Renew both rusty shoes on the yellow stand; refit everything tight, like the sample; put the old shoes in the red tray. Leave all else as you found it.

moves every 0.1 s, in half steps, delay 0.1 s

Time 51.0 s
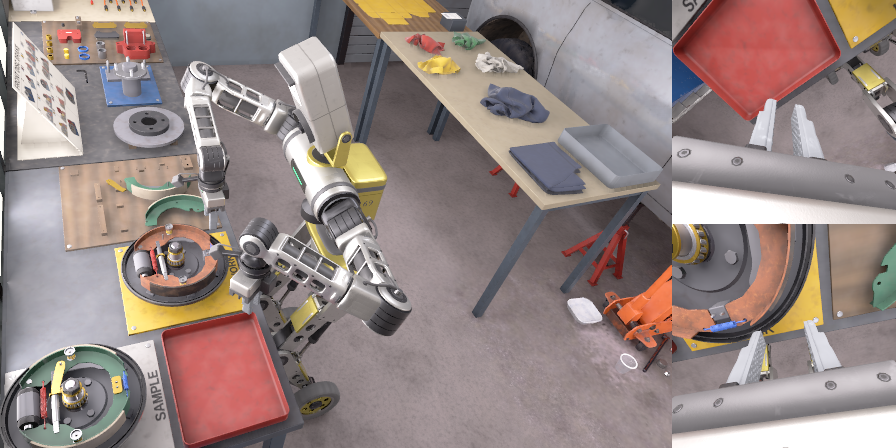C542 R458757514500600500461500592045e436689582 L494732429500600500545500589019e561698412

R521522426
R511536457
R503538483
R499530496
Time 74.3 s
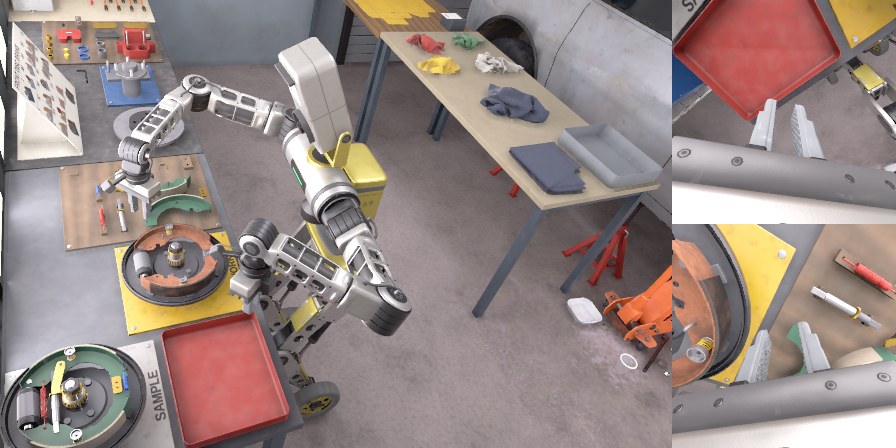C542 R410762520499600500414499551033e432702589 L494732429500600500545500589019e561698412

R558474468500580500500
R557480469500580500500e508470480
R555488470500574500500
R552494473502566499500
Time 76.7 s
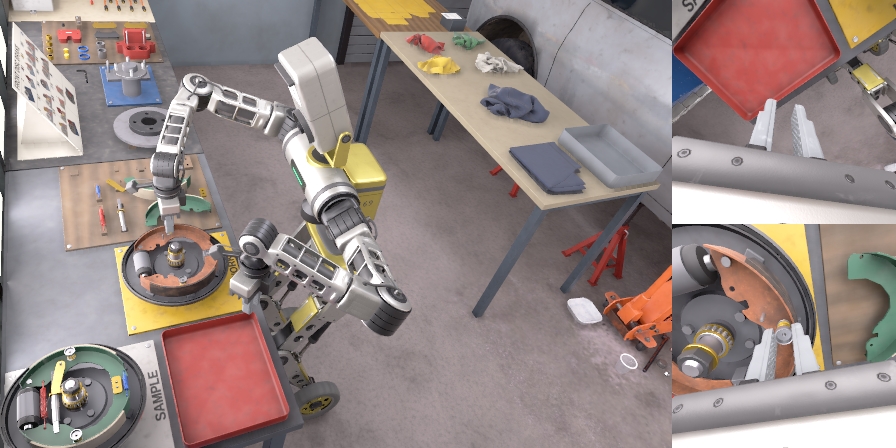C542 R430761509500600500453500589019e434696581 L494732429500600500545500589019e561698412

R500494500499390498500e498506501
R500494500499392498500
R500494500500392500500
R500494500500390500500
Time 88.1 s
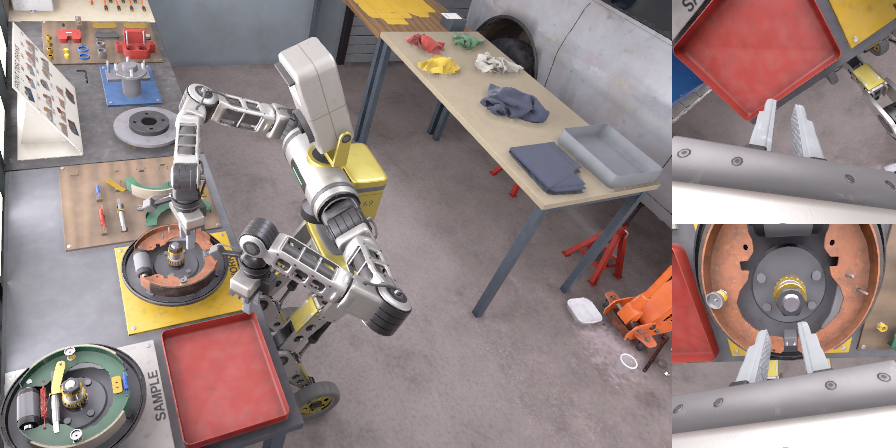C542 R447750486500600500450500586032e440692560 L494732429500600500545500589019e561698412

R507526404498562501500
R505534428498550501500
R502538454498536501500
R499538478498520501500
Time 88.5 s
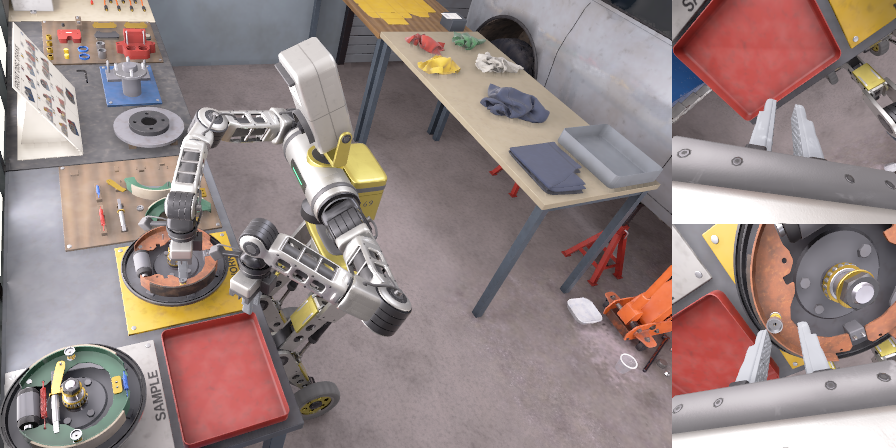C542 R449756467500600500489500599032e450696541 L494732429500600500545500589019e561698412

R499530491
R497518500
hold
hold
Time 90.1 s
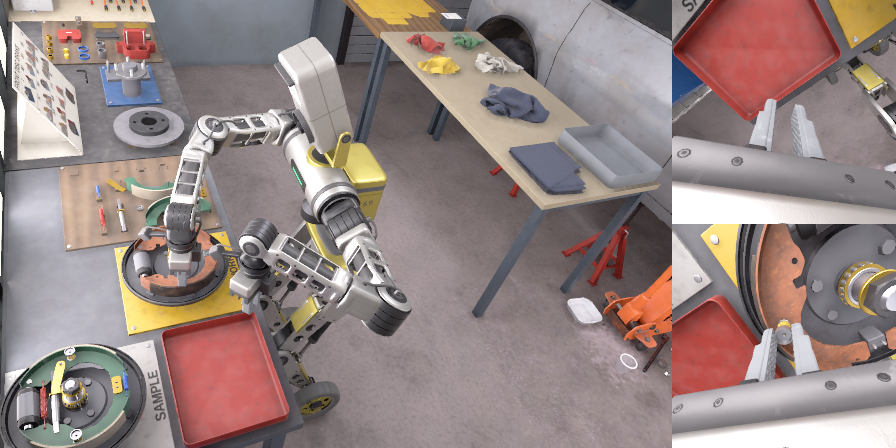C542 R449761466500600500480500598019e451700538 L494732429500600500545500589019e561698412

R500494500500392500500
R500494500500390500500
R500494500498390501500
R500494500498392501500
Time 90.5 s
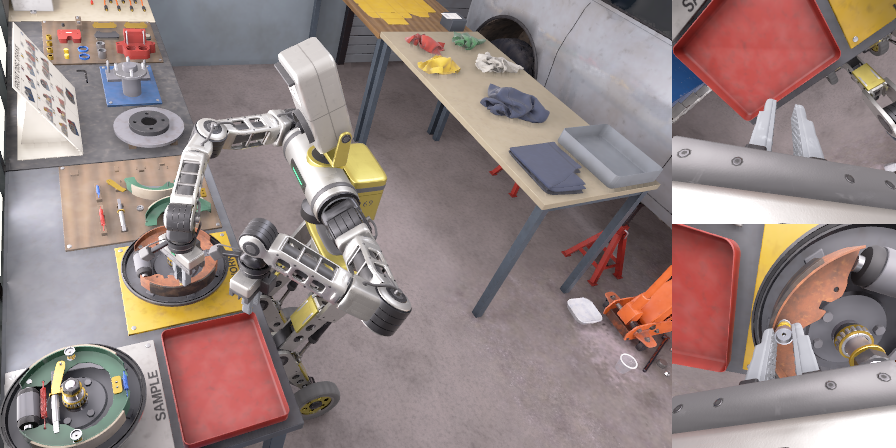C542 R449761466500600500416500554019e451702538 L494732429500600500545500589019e561698412

R500494500500392500500
R500494500500390500500
R500494500500398500500
R501500502500436500500
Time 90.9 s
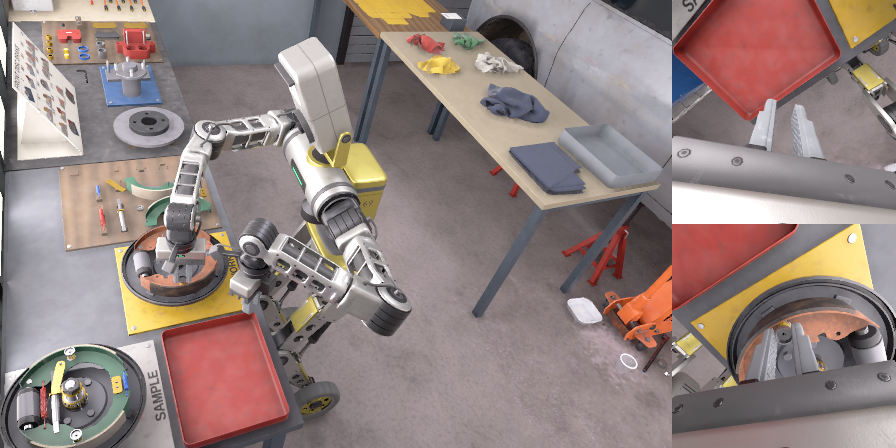C542 R449761465500600500403500476019e450704538 L494732429500600500545500589019e561698412

R501504502500476500500
hold
hold
R500494500
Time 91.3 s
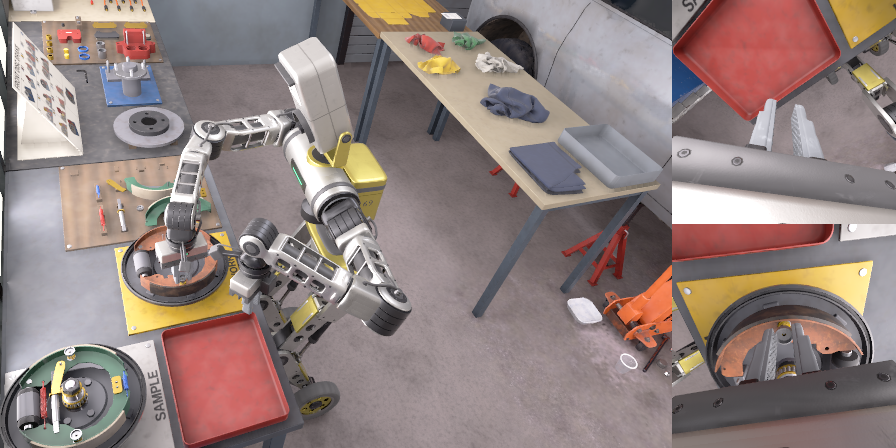C542 R449760466500600500414500449019e450704538 L494732429500600500545500589019e561698412

R500484503
R492470520
R481460543
R471458570
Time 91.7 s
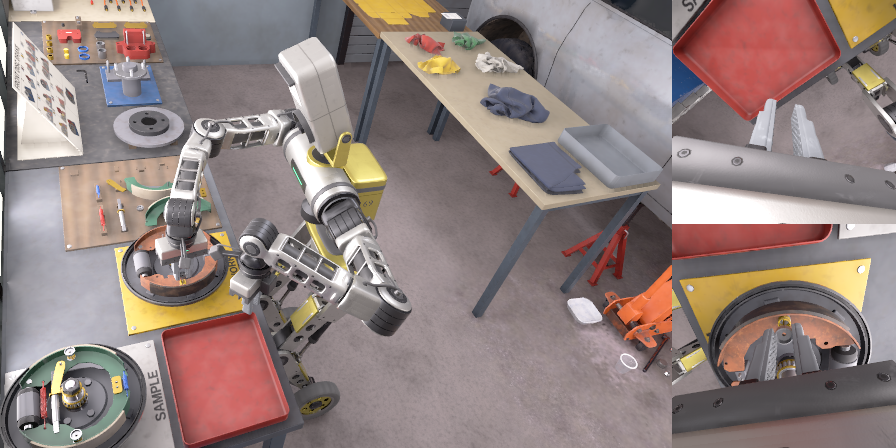C542 R448757467500600500414500450019e449702540 L494732429500600500545500589019e561698412

R464466587502498499500
R461482597
R461496600e461490600
R459506601e468494599
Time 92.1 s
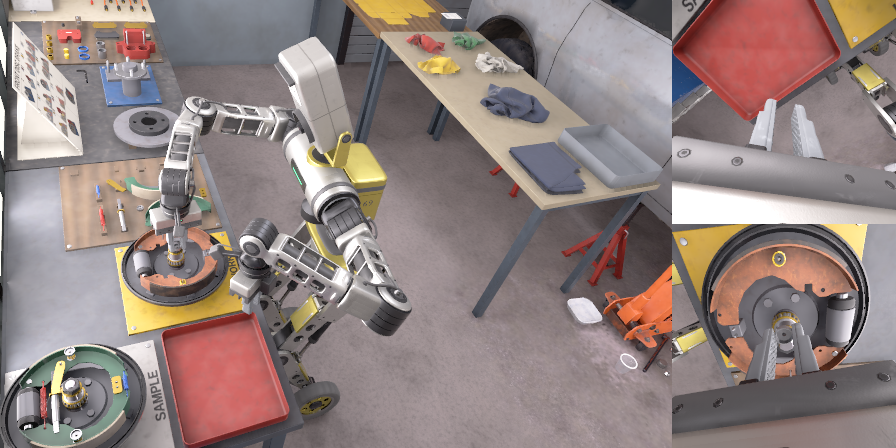C542 R441750485500600500414500449019e439698557 L494732429500600500545500589019e561698412

R459512601500498500500e474504597
R461520600e481510597
R459526598
R458526596
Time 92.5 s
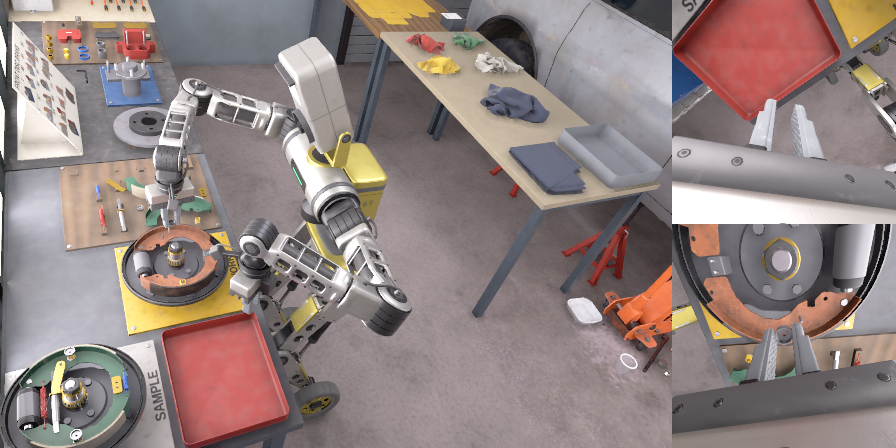C542 R432753507500600499415499448019e434698579 L494732429500600500545500589019e561698412

R461526597502498499500
R461526597
R461528597
R459528598
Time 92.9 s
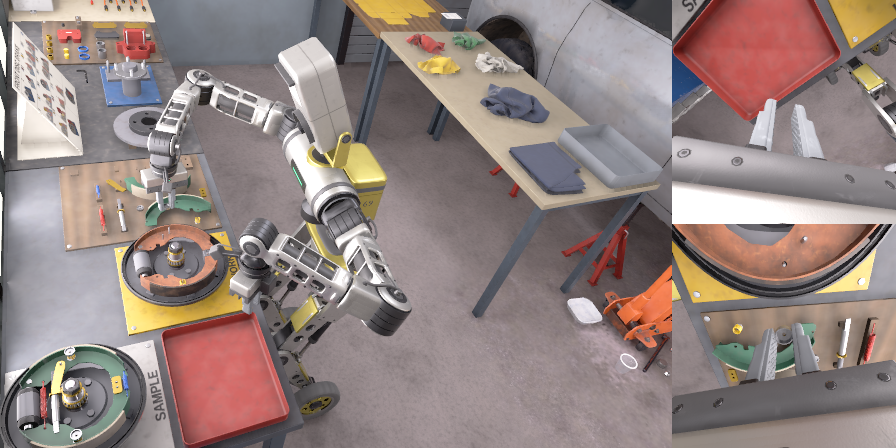C542 R424758528500600500415500447019e434702600 L494732429500600500545500589019e561698412

R459526598e525514583
R461526597500498500500e528510573
R461526597
R459526598501498502500
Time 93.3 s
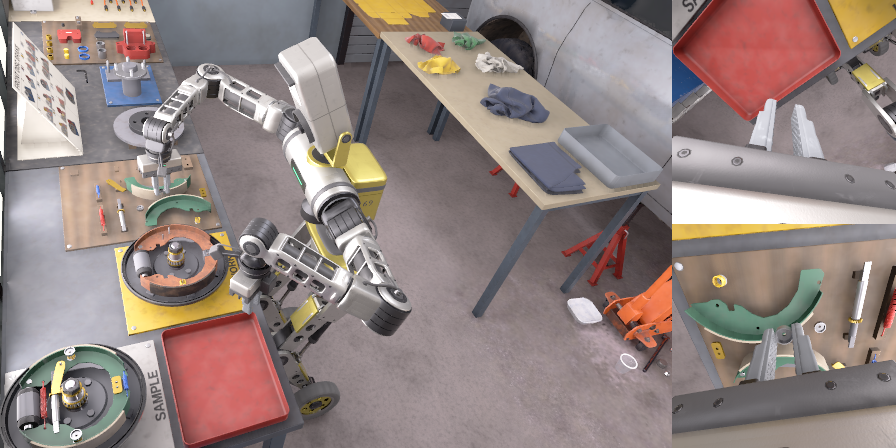C542 R415764550500600500415500447019e439706618 L494732429500600500545500589019e561698412

R459528598
R460528595
R461528594
R466538583500498500500
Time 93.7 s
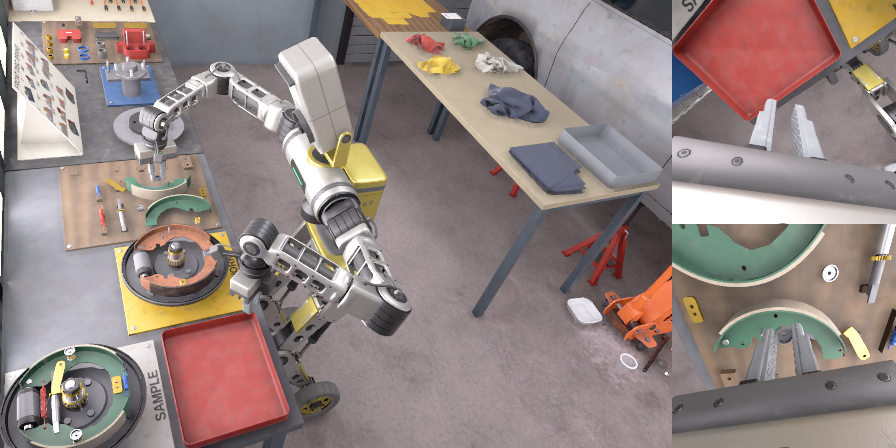C542 R406770571500600500416500446019e446710631 L494732429500600500545500589019e561698412

R472548567
R484554539
R495552513
R500542500
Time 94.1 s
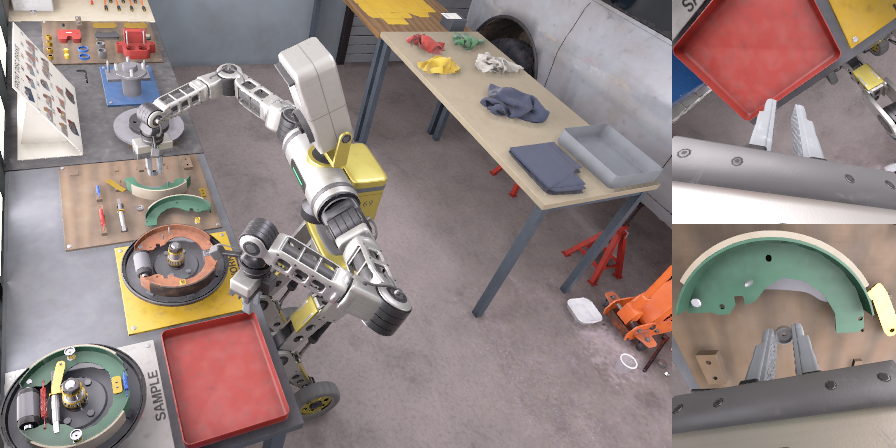C542 R401780585500600500416500445019e450714636 L494732429500600500545500589019e561698412

R500528497
R500512500
hold
hold
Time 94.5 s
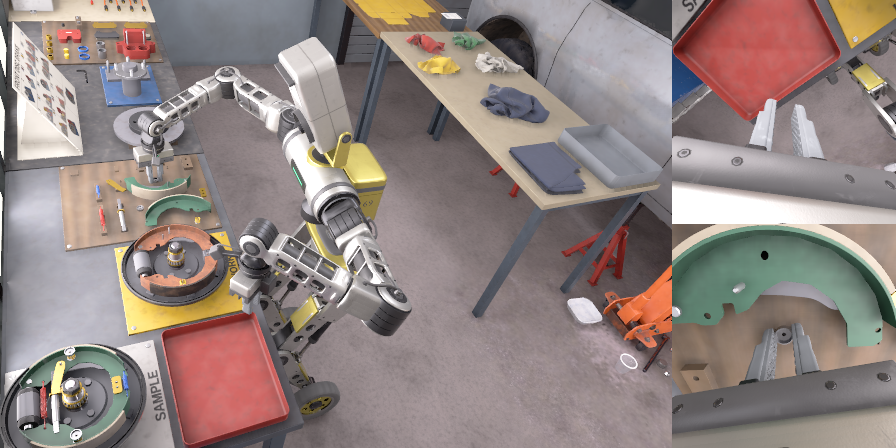C542 R401787585500600500416500445019e450716636 L494732429500600500545500589019e561698412

hold
R499500498500500500513
hold
hold
hold
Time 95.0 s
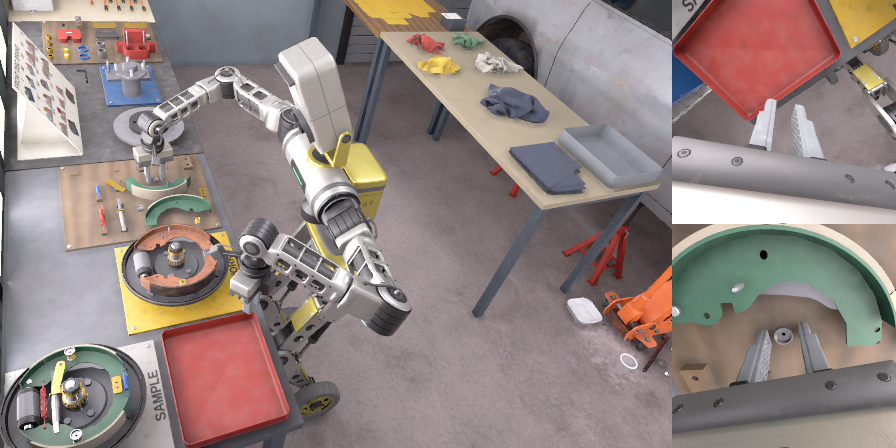C542 R400787585500600500416500445032e450716636 L494732429500600500545500589019e561698412

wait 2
R500490500e498490501
R500478500
R502456496
R506440488500500500494
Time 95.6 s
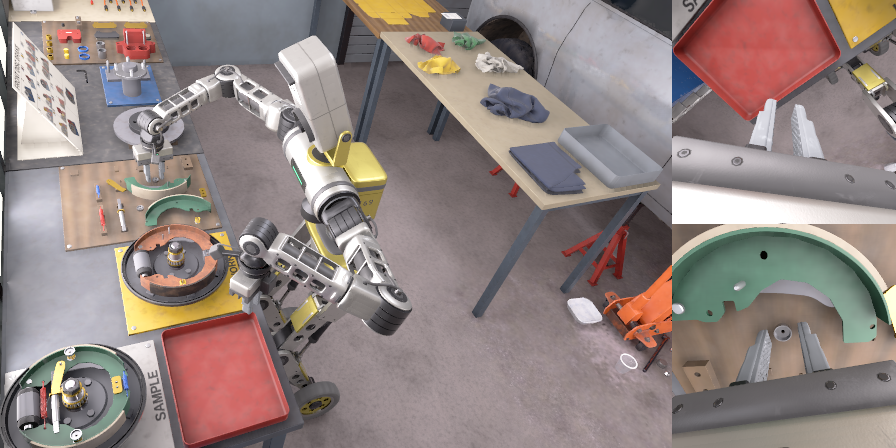C542 R400784585500600500416500445032e450714636 L494732429500600500545500589019e561698412

R519438457500502500500
R531450426502504499500
R537462407502504499500
R539470400500504500500e466478448
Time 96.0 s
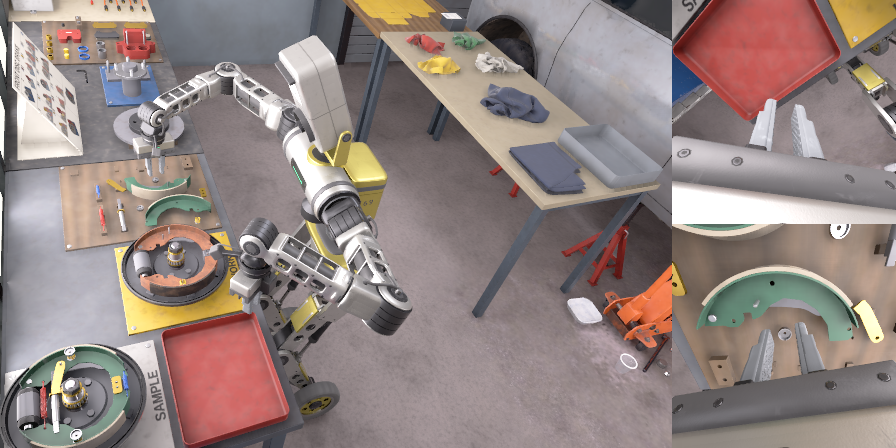C542 R404772576500600500416500446026e448711633 L494732429500600500545500589019e561698412

R541472399500504500500
R541472402500504500500
R542472401499504498500
R541472399499504498500
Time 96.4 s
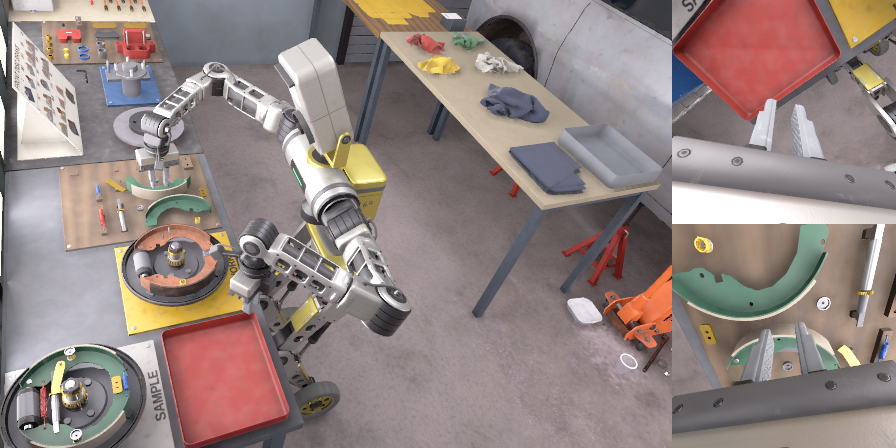C542 R413766555500600501414500449026e440707621 L494732429500600500545500589019e561698412

R539472400500504500500
R539472400498504501500
R541474402497504500500e484476416
R539474400499506498500
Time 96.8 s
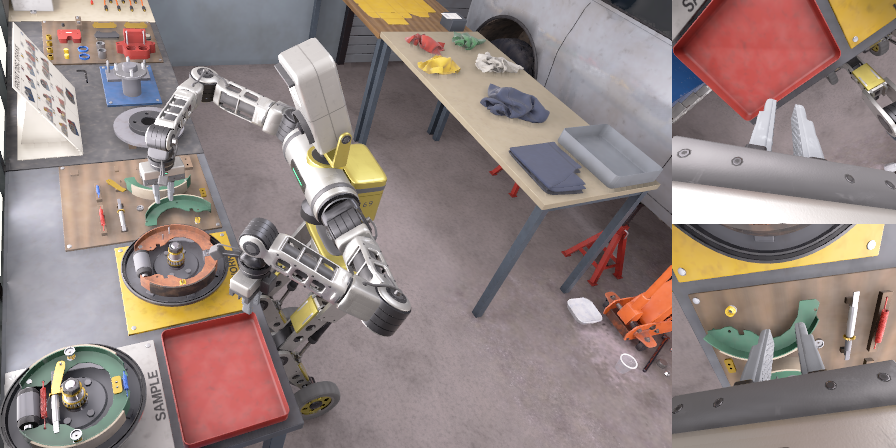C542 R422760533500600500413500452026e434703604 L494732429500600500545500589019e561698412

R539474400
R542472401500504500500
R542474401498504501500
R541478399498504501500
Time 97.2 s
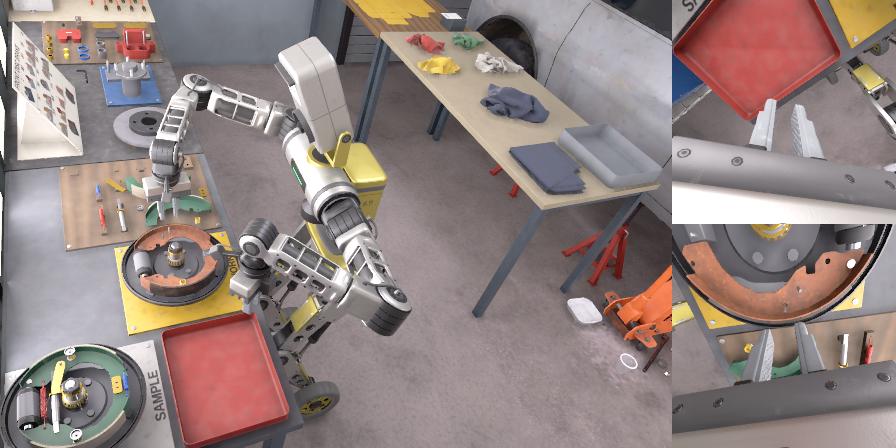C542 R430754511500600501411501455026e433699583 L494732429500600500545500589019e561698412

R540484398500504500500
R540490398500504500500
R541496399498504501500
R541500399498504501500
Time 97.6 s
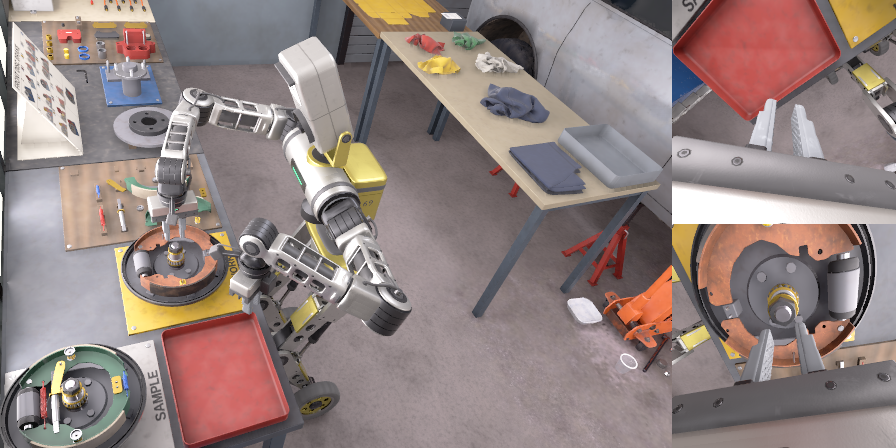C542 R439750489500600501409500458026e438697561 L494732429500600500545500589019e561698412

R539512406498504501500
R533526420
R520544452500502500500
R506554481
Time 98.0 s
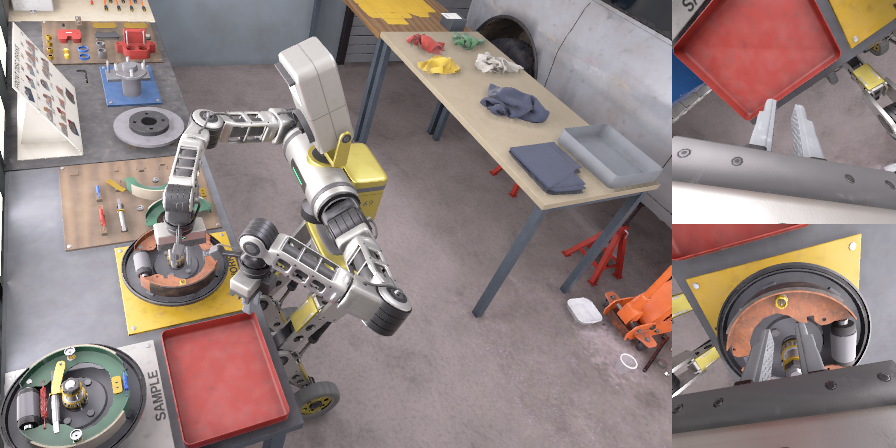C542 R448752469500600500408500460026e449700541 L494732429500600500545500589019e561698412

R498544497
R498528501
R500522500
R500520500
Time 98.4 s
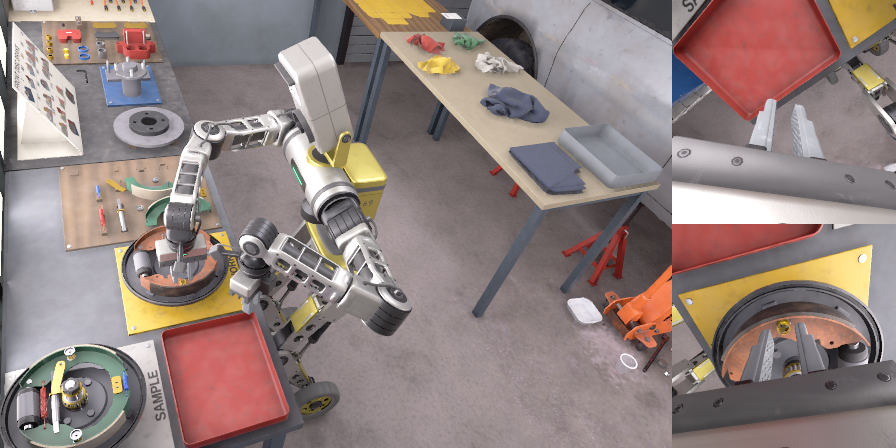C542 R448762466500600501408500461026e450705538 L494732429500600500545500589019e561698412

hold
R498502501
hold
R500500500
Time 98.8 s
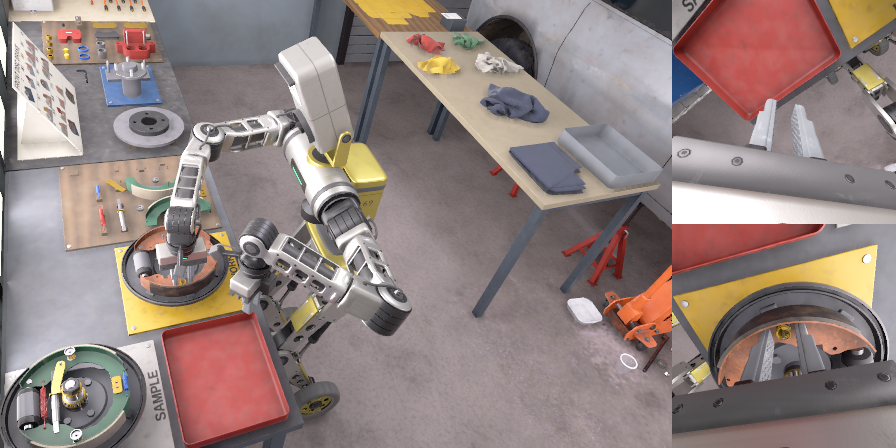C542 R448764466500600501408500461026e449706538 L494732429500600500545500589019e561698412

R500500500500500500474
hold
hold
hold
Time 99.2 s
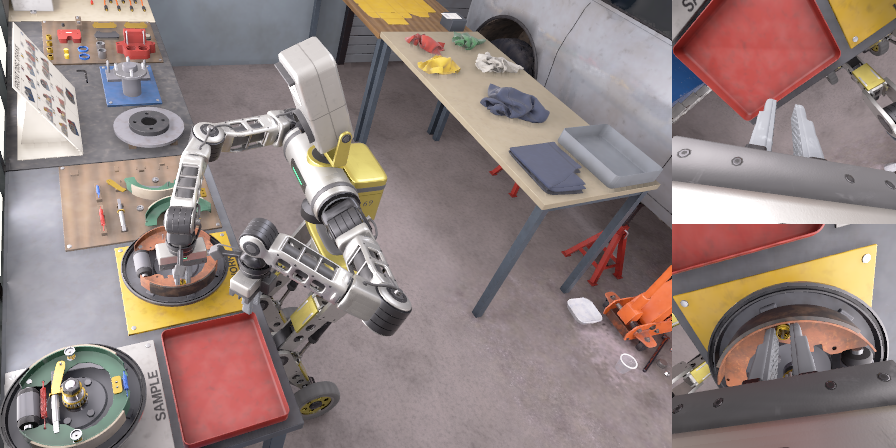C542 R448764466500600501408500461015e449706538 L494732429500600500545500589019e561698412

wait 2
R500488500
R500476500
R500468500
R500466503
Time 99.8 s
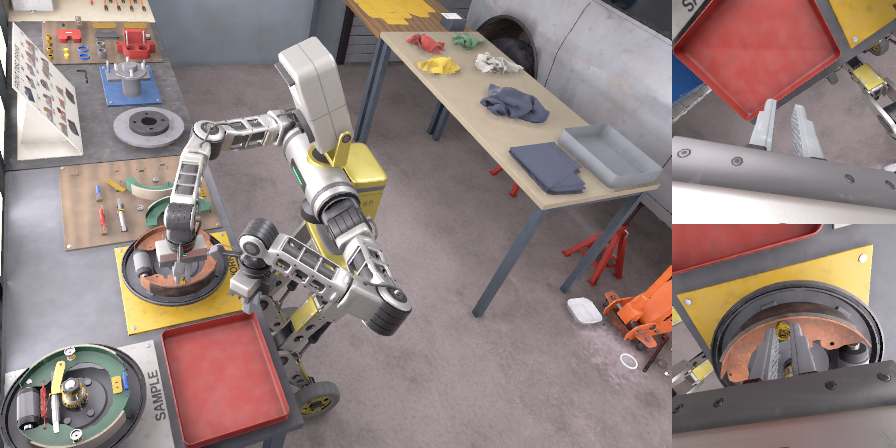C542 R448761466500600500408500461015e450705538 L494732429500600500545500589019e561698412

R496456515
R490446534
R483450562
R476462586e456466586 L496500505500498500500
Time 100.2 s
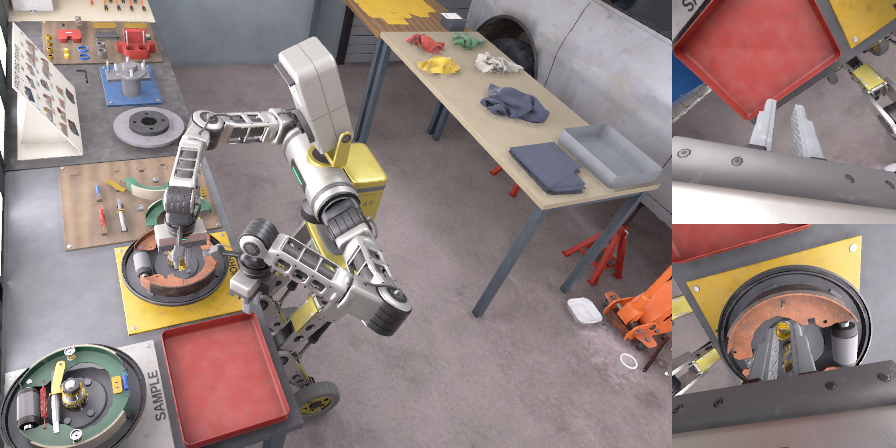C542 R447751472499600500408500461015e448699542 L494732429500600500545500589019e561698412

R472474599 L481508528500492500500
R470486603 L461514555500488500500
R471500604 L446520573500484500500e441444510
R471512604 L439522583500480500500e428438517
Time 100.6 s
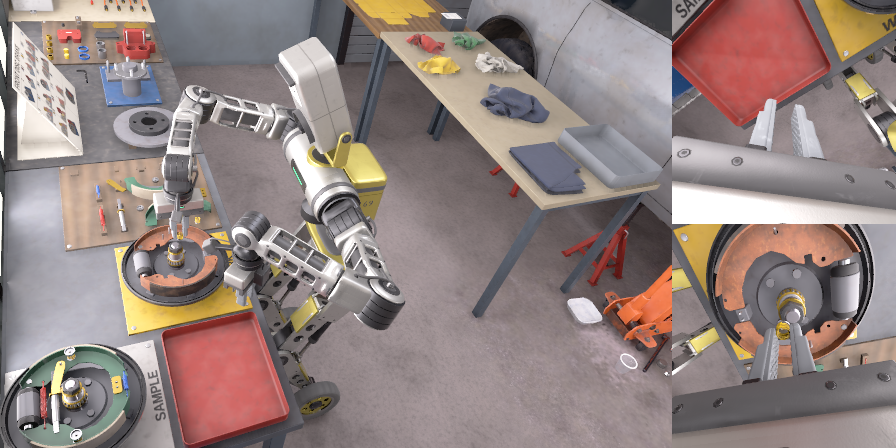C542 R441746493499600500408499461015e438694562 L489734437500600500540500592019e556694412

R472520601 L437522587501478502500e419442524
R471524600 L437524587501478502500e412450528
R471524600 L437524587501478502500e408456536
R473526600 L437522587501480502500e405462543
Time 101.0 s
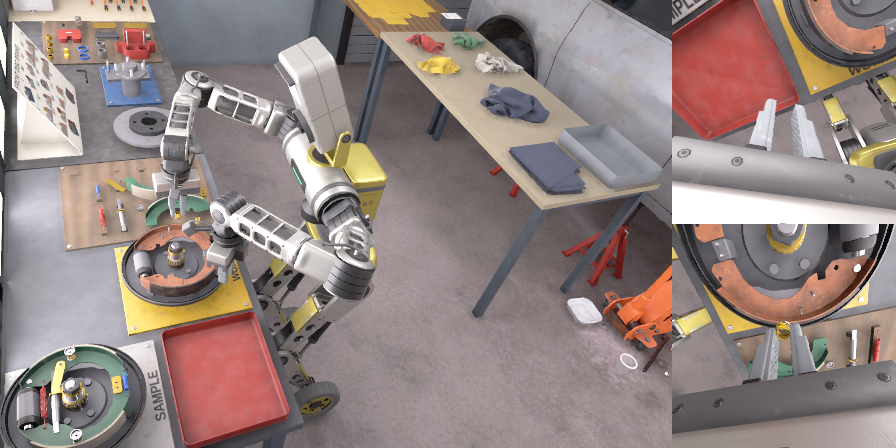C542 R435750515500600500408500461015e434696584 L475739456501600500524500597019e539682417

R473526600500500500500 L436522585501480502500e406468550
R471524600 L436522585501478502500
R471524600 L437522587500478500500
R472524599 L437522587500480500500
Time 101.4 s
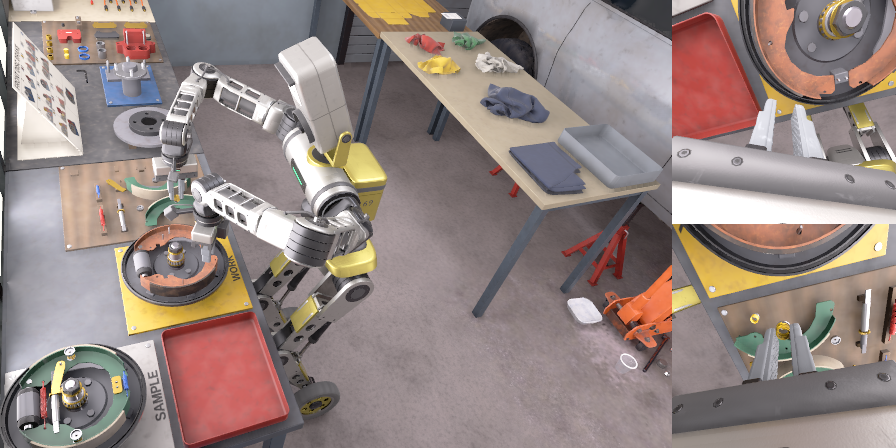C542 R429756537500600500408499461015e435700606 L462744475501600500509500600019e518674428

R473526600 L436524585501480502500
R473526600 L436524585501478502500
R472524599 L436524585501478502500e429506580
R471524600 L437526584500480503500
